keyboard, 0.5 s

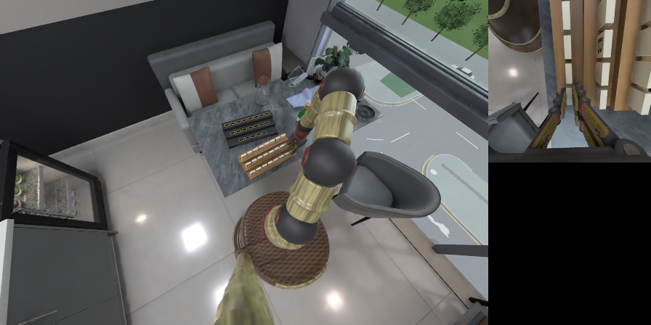R 328 975 554, 0 100 -1, -50 1 87, 11. Base. Camera 1018, 0 90 43, 100 0 0

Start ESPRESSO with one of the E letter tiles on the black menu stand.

> a2 r34 w1 q1 x3
